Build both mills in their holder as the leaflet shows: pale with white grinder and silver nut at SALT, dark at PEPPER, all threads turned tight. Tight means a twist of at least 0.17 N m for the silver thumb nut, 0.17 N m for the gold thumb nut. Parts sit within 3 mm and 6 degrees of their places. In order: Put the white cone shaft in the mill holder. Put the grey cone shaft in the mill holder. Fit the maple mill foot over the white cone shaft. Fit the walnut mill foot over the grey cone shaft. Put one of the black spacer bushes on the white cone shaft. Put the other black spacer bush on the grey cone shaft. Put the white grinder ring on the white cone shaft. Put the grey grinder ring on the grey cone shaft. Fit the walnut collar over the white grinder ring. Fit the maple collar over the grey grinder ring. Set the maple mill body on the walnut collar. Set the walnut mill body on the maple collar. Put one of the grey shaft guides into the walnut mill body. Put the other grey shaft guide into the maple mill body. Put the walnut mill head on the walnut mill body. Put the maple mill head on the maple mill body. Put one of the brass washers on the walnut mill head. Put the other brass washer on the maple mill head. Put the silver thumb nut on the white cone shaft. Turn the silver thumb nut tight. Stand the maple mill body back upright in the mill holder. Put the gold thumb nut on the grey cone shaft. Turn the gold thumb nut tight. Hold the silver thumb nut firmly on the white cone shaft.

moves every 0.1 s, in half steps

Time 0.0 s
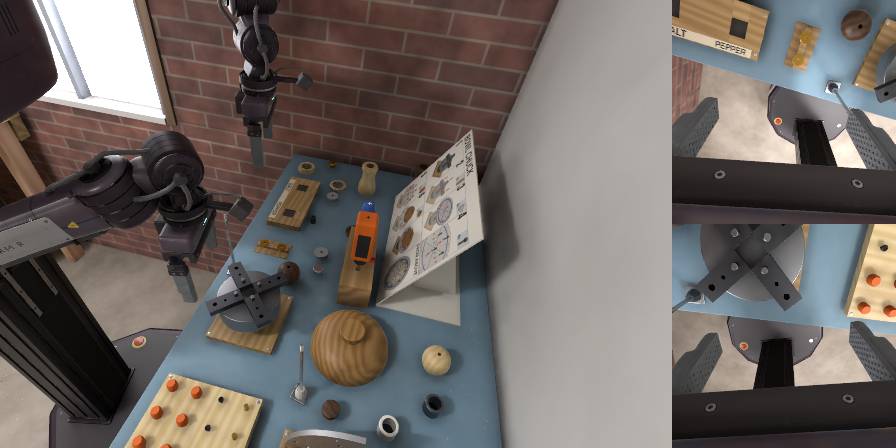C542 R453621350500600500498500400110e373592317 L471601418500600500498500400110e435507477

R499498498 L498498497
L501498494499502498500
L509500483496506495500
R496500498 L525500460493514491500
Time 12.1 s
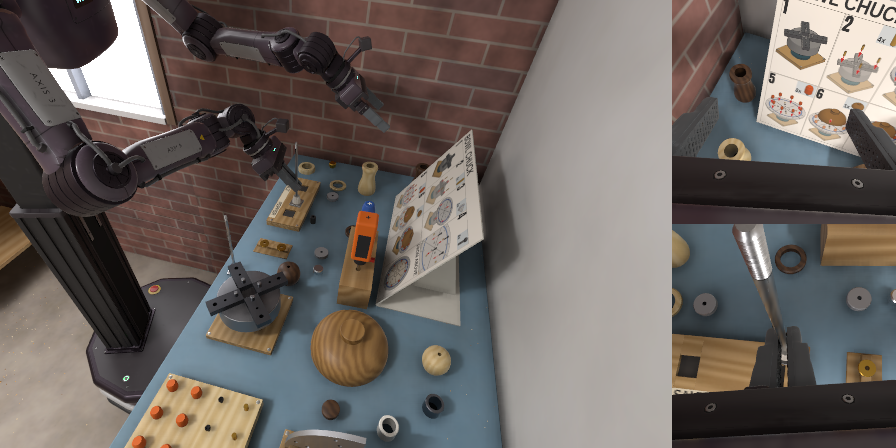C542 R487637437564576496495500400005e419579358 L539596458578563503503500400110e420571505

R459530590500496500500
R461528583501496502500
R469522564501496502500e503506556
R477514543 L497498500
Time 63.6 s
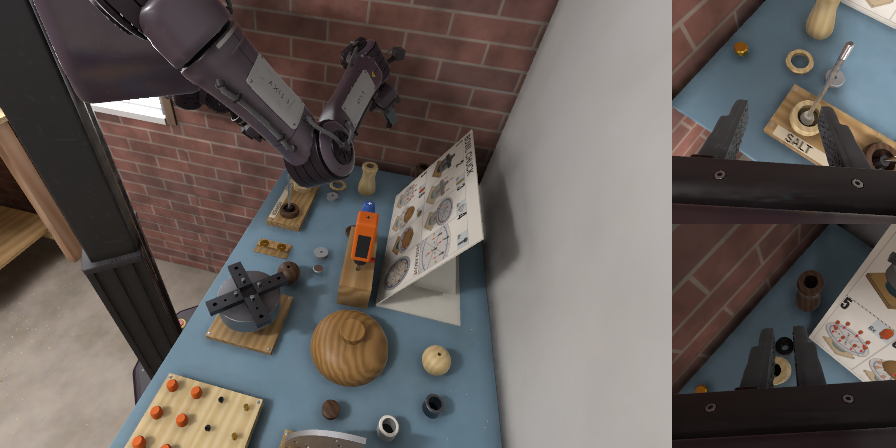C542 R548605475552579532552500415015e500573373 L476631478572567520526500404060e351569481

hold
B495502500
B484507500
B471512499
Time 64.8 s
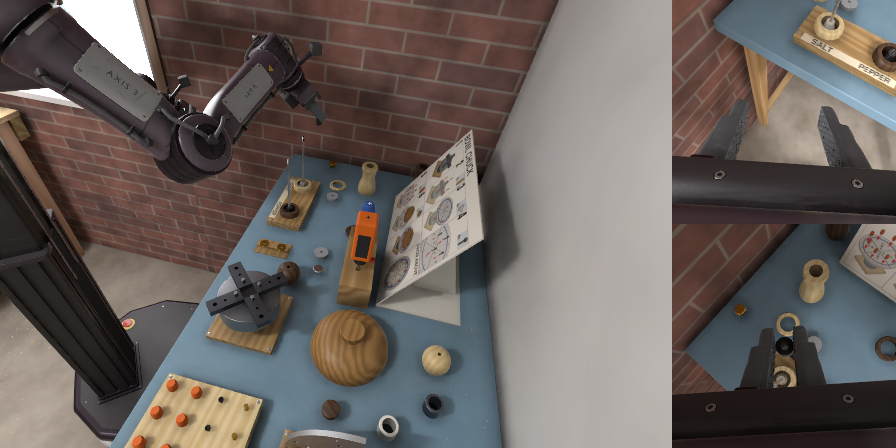C542 R498605472553579531551500414015e451573369 L426631476572567519526500403060e302570478

B474511500
B486506500
hold
hold
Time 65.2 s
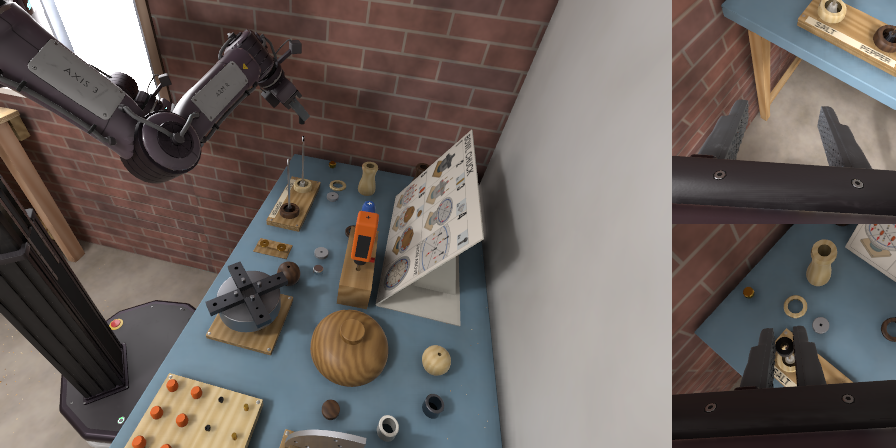C542 R489605471553579532551500414015e442573369 L417630475572567519526500403060e294570478

hold
hold
hold
hold
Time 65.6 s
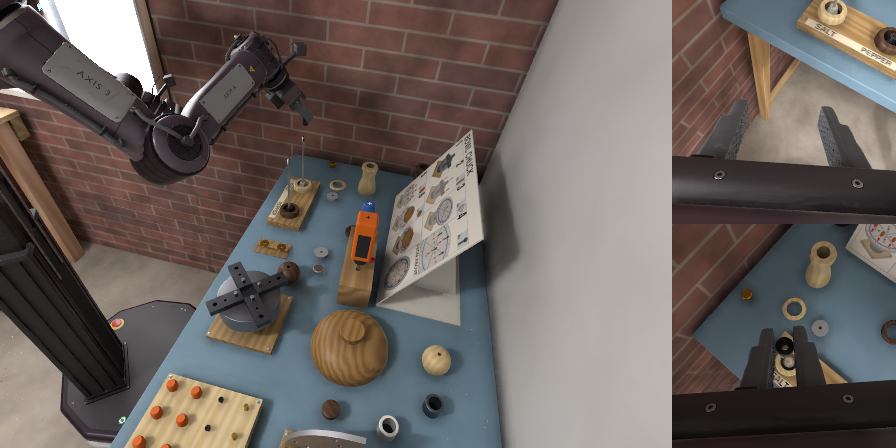C542 R491606471553579532551500414015e443573369 L419631475572567519526500403060e294569478

hold
hold
hold
hold
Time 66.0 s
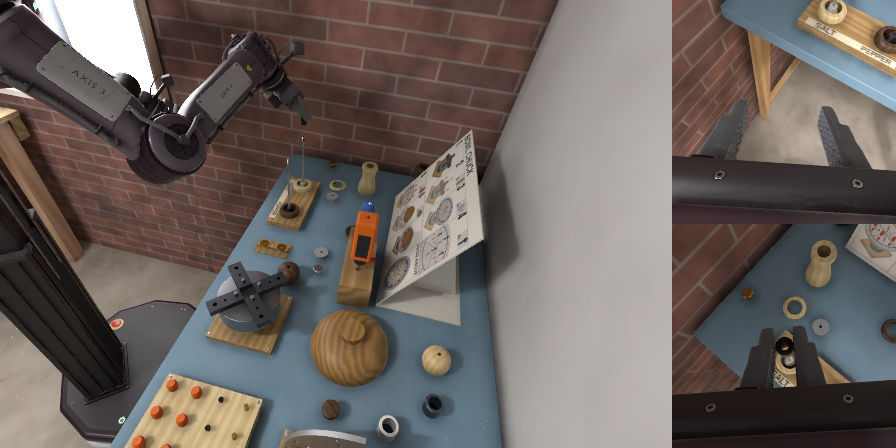C542 R490606471553579531551500414015e443573369 L418631475572567519526500403060e294569478

R496508498
R494520499
R496526498
R499524498
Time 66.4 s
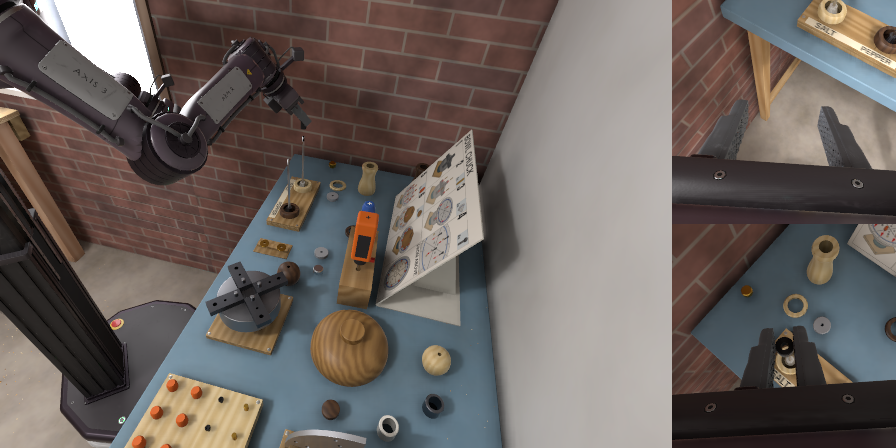C542 R490610472553579531551500414015e443572368 L418631475572567519526500403060e294569478

R499514498
R499504498500498500500
hold
hold
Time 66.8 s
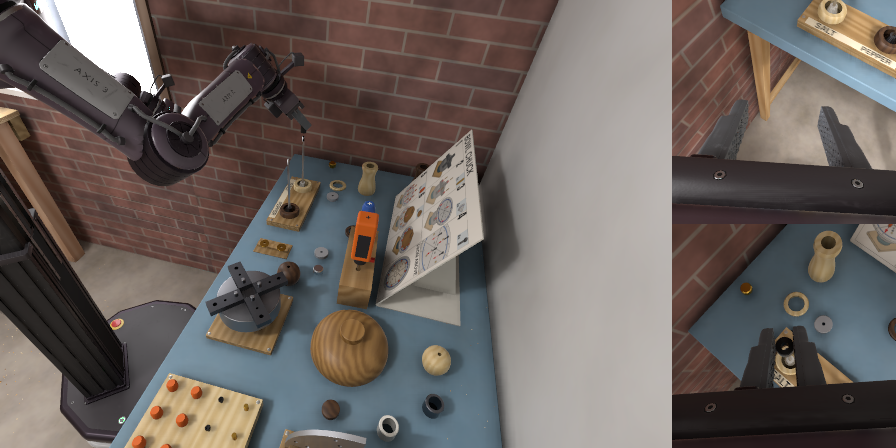C542 R490612472553579532552500415015e444572367 L418631475572567519526500403060e294569478

hold
hold
R498498497
hold
R498496497
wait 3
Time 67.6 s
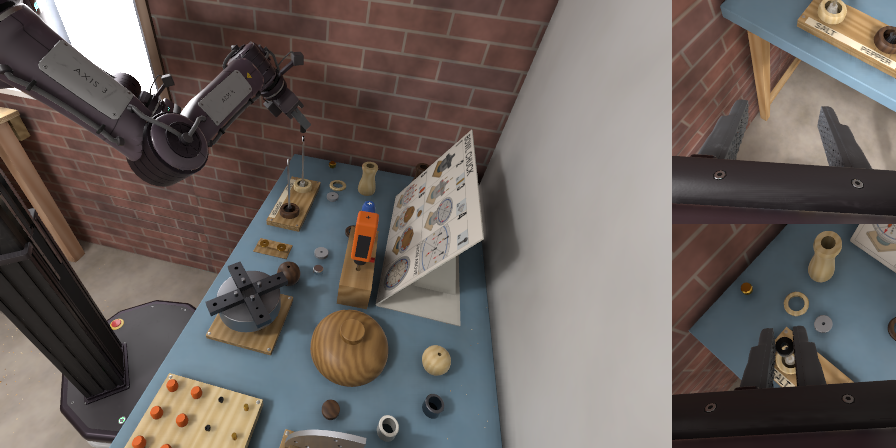C542 R490611472553579532552500415015e444572367 L418631475572567519526500403060e294569478

R500506497
R500512497
R500510497
R500506497
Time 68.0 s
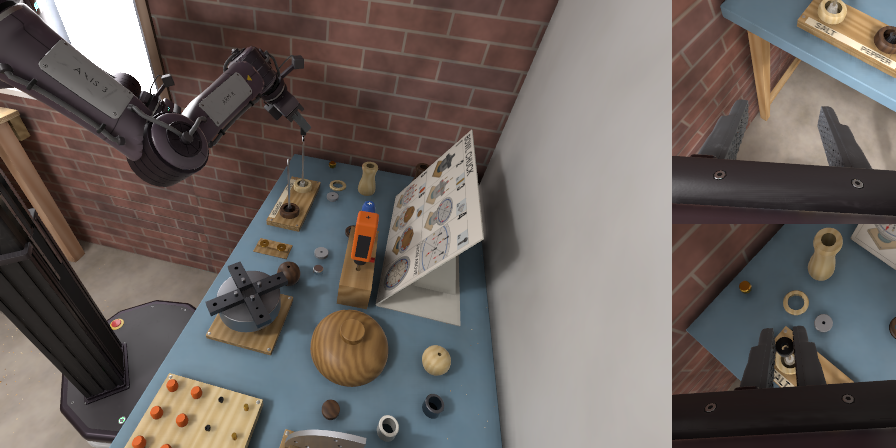C542 R490613472553579532552500415015e444572367 L418631475572567519526500403060e294569478

R498504497
R498504497
R498504497
R499504498
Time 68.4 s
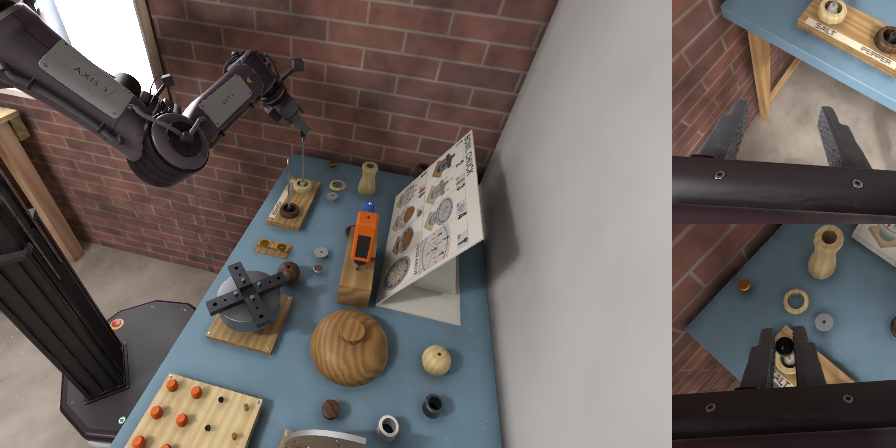C542 R490615471553579532552500415015e444572367 L418631475572567519526500403060e294569478

hold
hold
hold
R499514496
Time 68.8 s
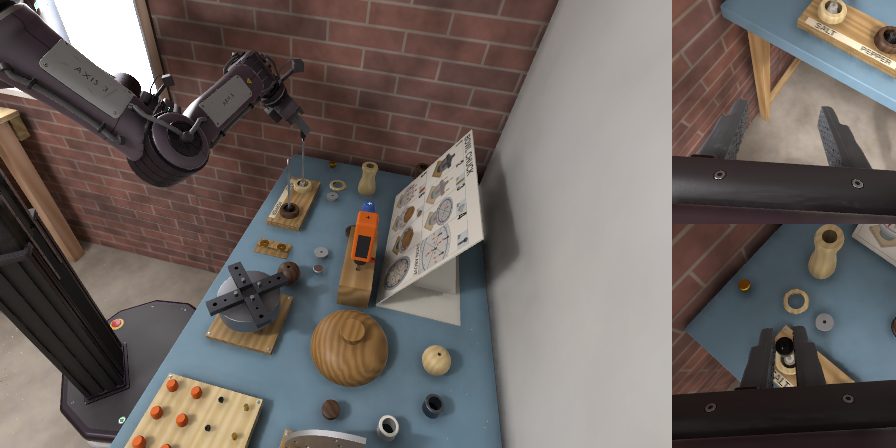C542 R490615472553579532552500415015e444572367 L418631475572567519526500403060e294569478

R499532496
R499556498
R499576498
R499584498
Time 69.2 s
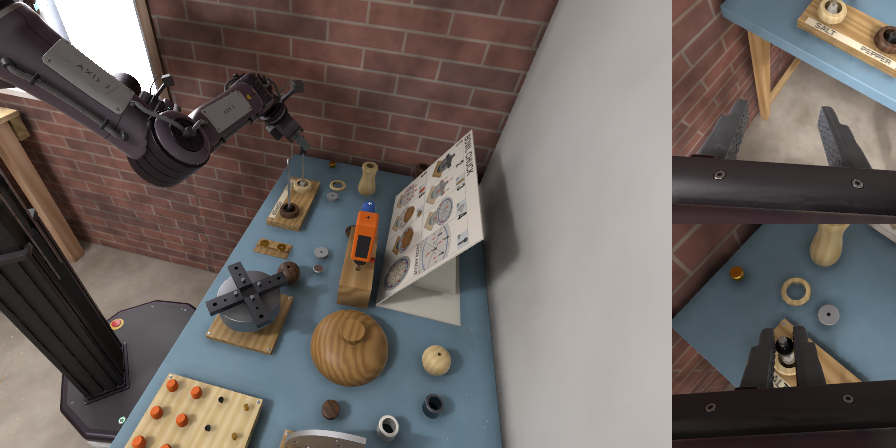C542 R490630472553579532552500415015e445571367 L418631475572567519526500403060e294569478

R498586497e498498514
R498584497e496500521
R498578497e490504526
R498560497e489506521
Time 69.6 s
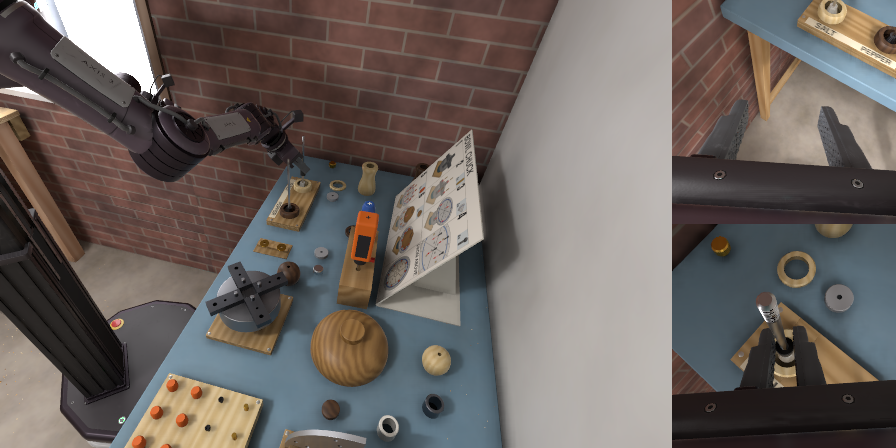C542 R490648471553579532552500415015e443572371 L418631475572567519526500403060e294569478

R498540497
R498526497
R498516497
hold
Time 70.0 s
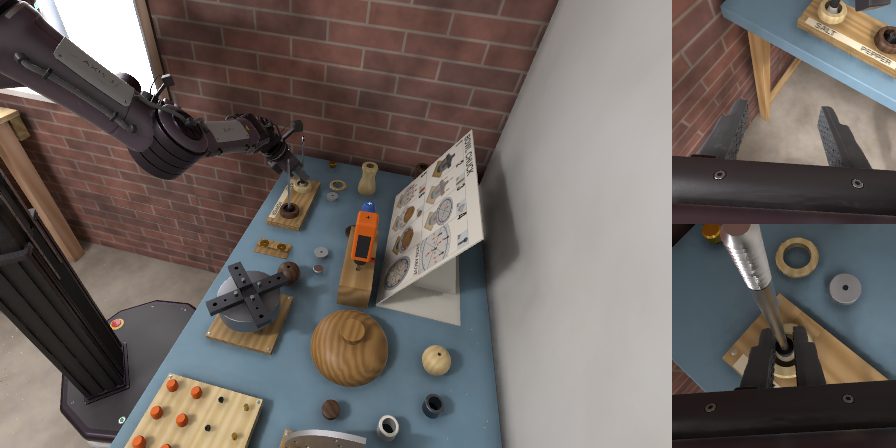C542 R490653471553579532552500415015e442573374 L418631475572567519526500403060e294569478

hold
R499500498501500502517
hold
hold
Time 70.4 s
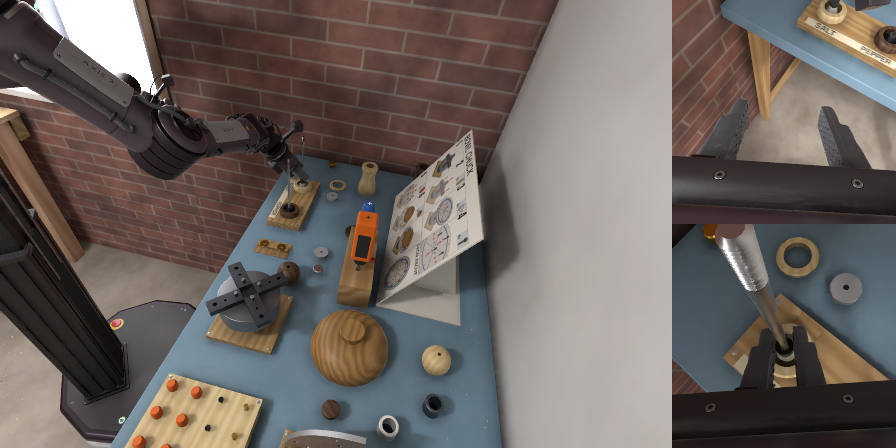C542 R490653471552579532552500415015e441573373 L418631475572567519526500403060e294569478

hold
hold
hold
R498496497
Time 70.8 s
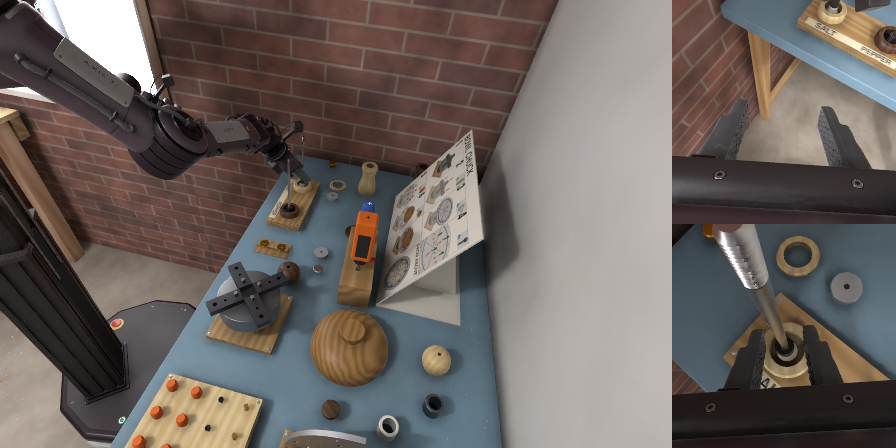C542 R490654472552579532552500415032e441573374 L418631475572567519526500403060e294569478

R486486488
R472472481
R460458471
R453446463500502500494
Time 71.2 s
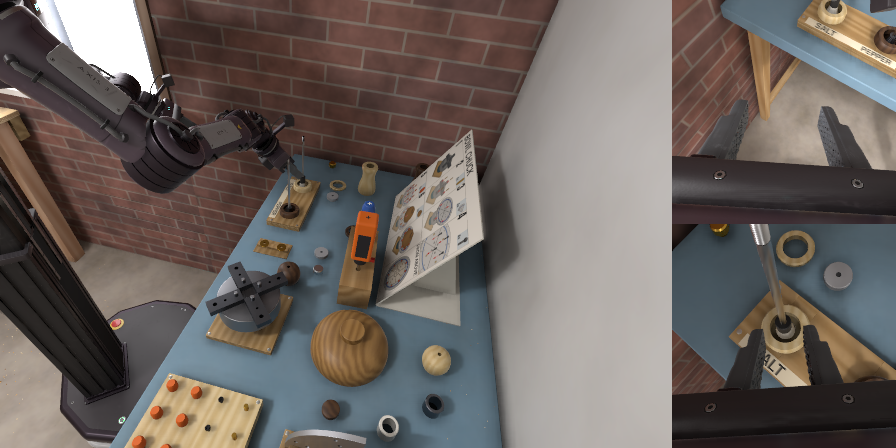C542 R483647467552579532552501415032e442574366 L418631475572567519526500403060e294569478

R461434457500506500500
R473422452499510498500e504496446
R484414447499514498500e499498450
R490412445500516500500e488506451
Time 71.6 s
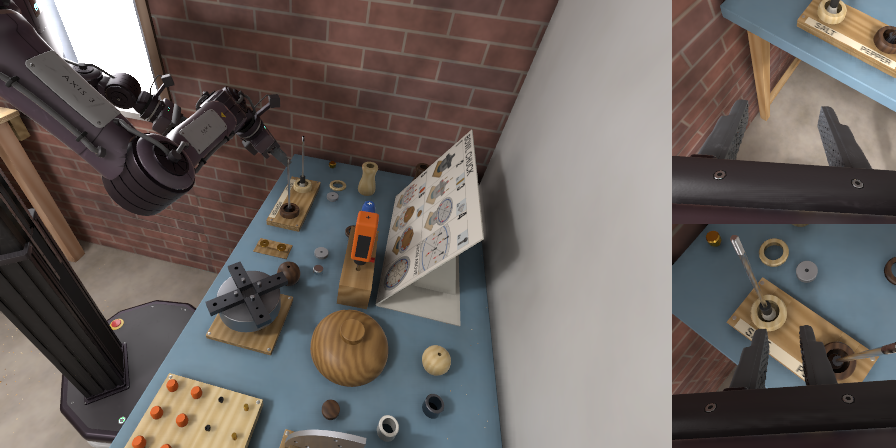C542 R478629456555579528545500411026e442574353 L418631475572567519526500403060e294569478

R490420432500520500500e478510452
R490432419500524500500e472510448
R486454407498526501500
R486478397500528500500
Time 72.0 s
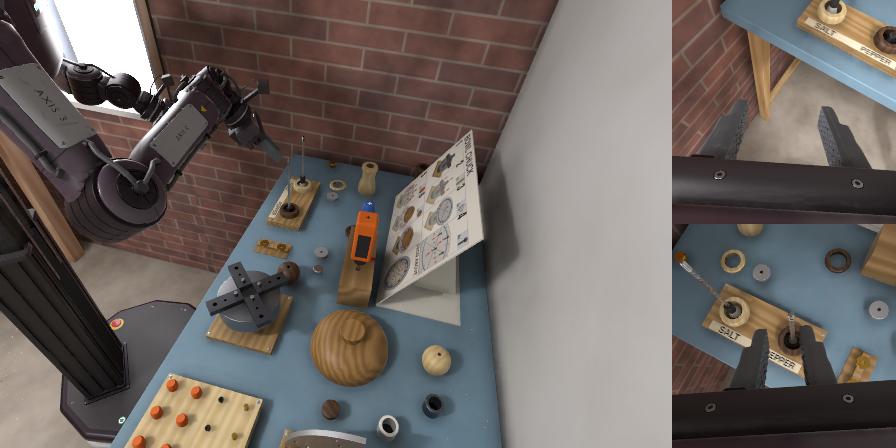C542 R475616438558579518528501404026e436576340 L418631475572567519526500403060e294569478

R485500393499530498500
R484514391499532498500
R482520392500532500500
R482520392500530500500
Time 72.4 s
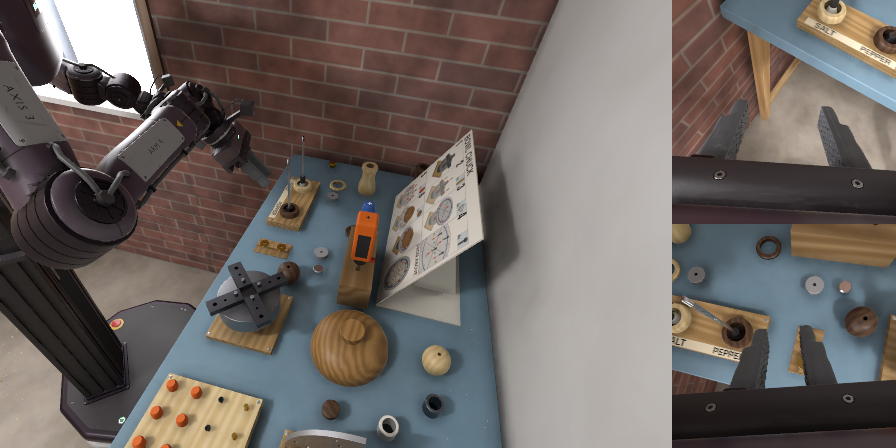C542 R471619414561579504505501400026e435568324 L418631475572567519526500403060e294570478

R482520392498530501500
R482520395498530501500
R479522395500530500500
R481520393499530498500
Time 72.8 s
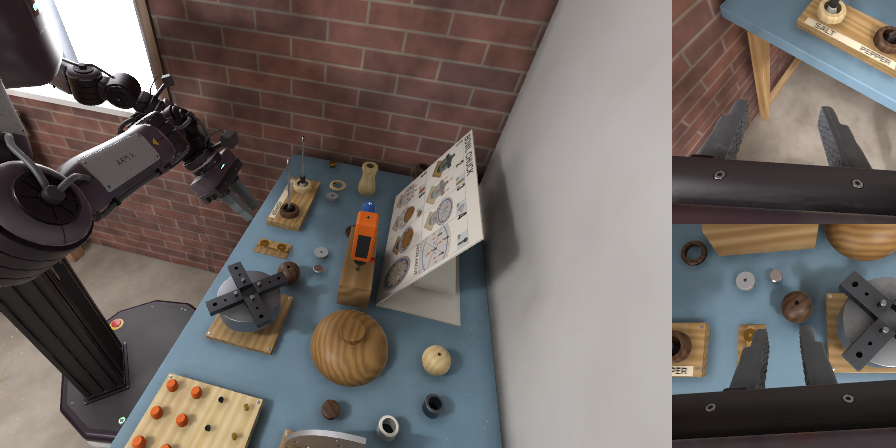C542 R467624390560579489482500402026e433558310 L418631475572567519526500403060e294570478

R482520395499530498500
R479522395500530500500
R479520395500530500500
R479520395498530501500
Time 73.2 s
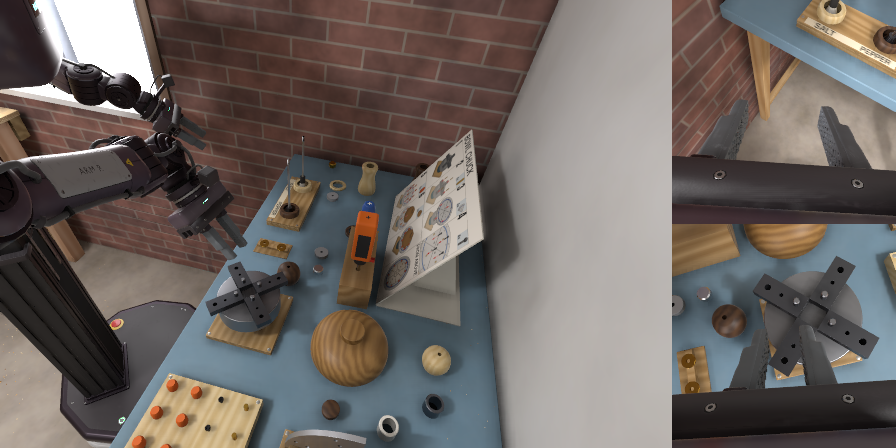C542 R464629366556579476460500408026e430546300 L419631475572567519526500403060e294570478

R478520396498530501500
R479520398500530500500
R481518411499526498500
R482516421499522498500
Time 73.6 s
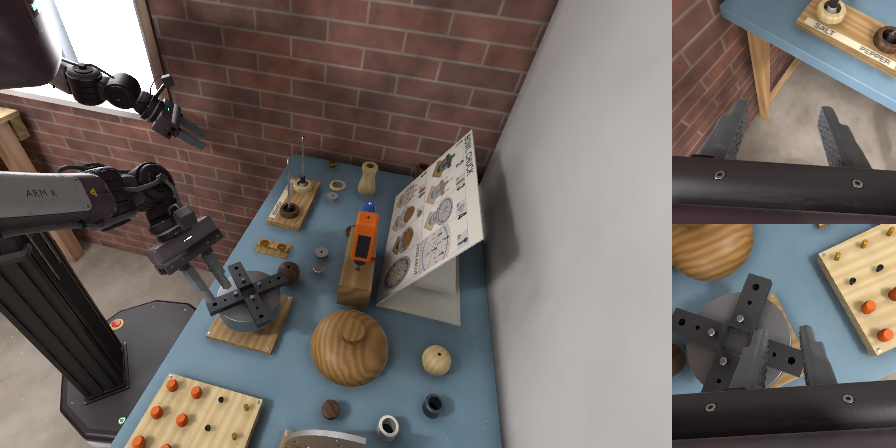C542 R459633345550579464441500419026e421540293 L418630474572567519526500403060e294570478

R485514425500520500500e424516480
R483516422498522501500e388534483
R479514415498524501500e374530491
R479516408499526498500e367522502
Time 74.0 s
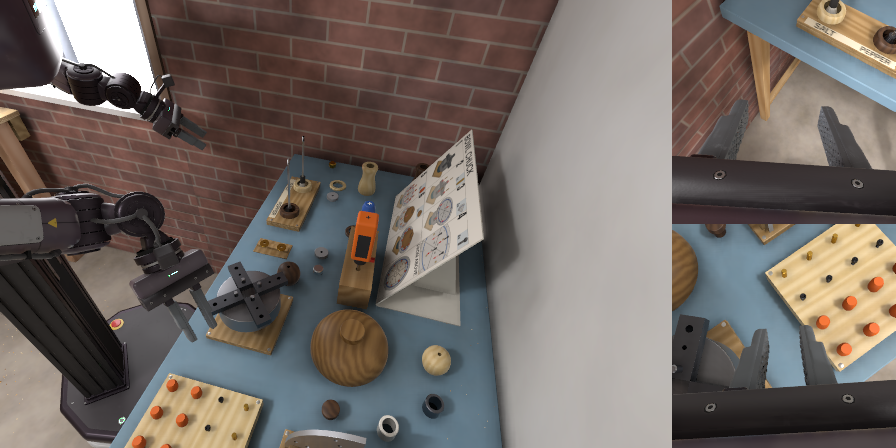C542 R457636330543579457430500429026e398545290 L419631475572567519526500403060e294570478

R478518400499528498500e367520517
R479520398499530498500e375520531
R478520396499530498500e392524543
R478520396500530500500e411528551
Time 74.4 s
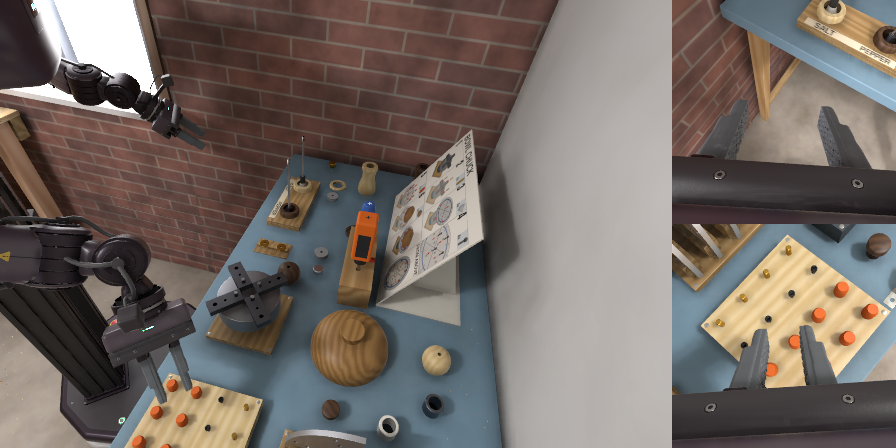C542 R451642303531579447414500449026e369550297 L418630475572567519526500403060e294570478

R479520398500530500500e432532553
R477518399500528500500
R477518399500528500500
R477520399500530500500
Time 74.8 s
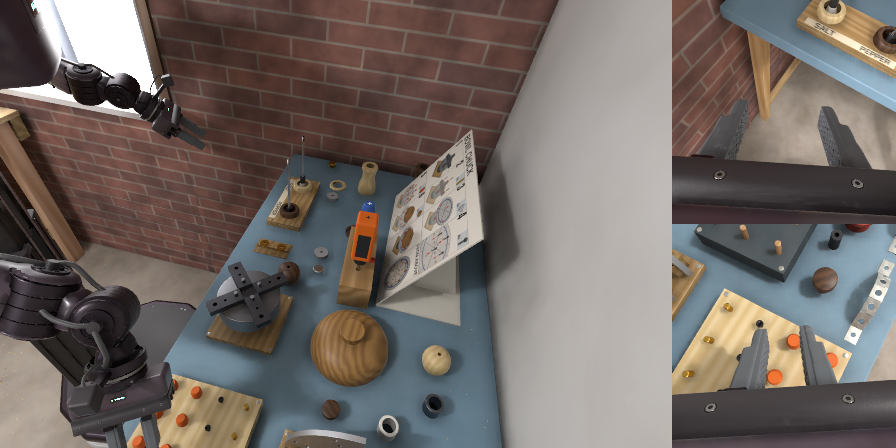C542 R447645283520579442406500467026e357559309 L418630475572567519526500403060e294570478

R477520402500530500500
R478520403498530501500
R478518403498528501500e527530512
R482514421500524500500e526522505
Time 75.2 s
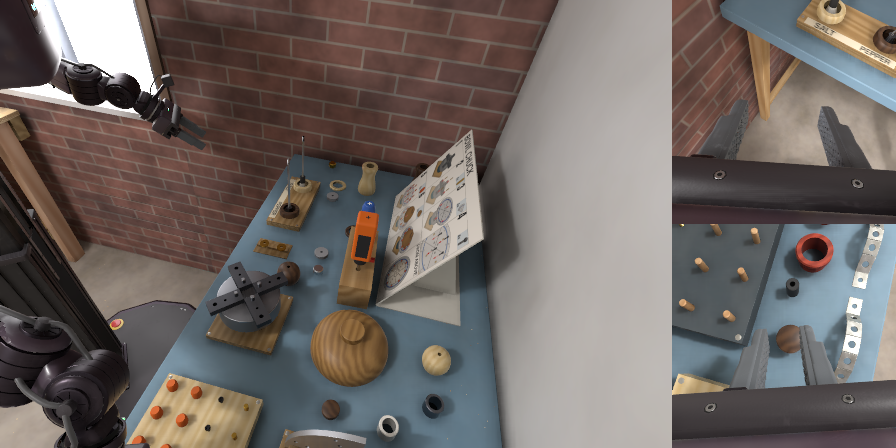C542 R442651258505579439400499492026e360567315 L418630474572567519526500403060e294570478

R487510444499518498500
R492504471499510498500
hold
R498496501
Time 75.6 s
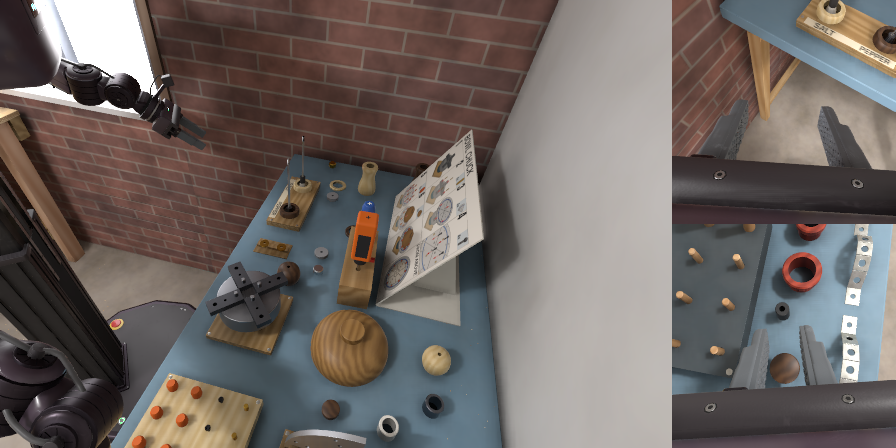C542 R440652253501579439400500498026e364570316 L418630474572567519526500403060e294570478

hold
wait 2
R501498502
R502498503
hold
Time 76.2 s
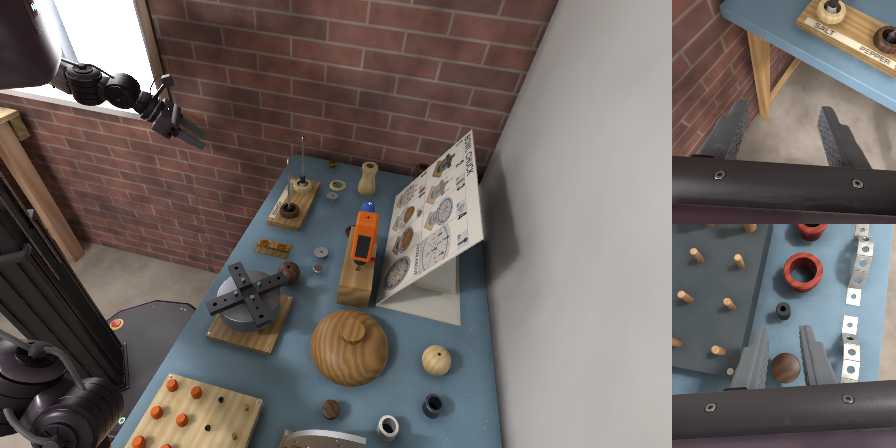C542 R441652253501579438400500498026e364570316 L418630474572567519526500403060e294570478

R500498503
hold
hold
R499512488
R499526476
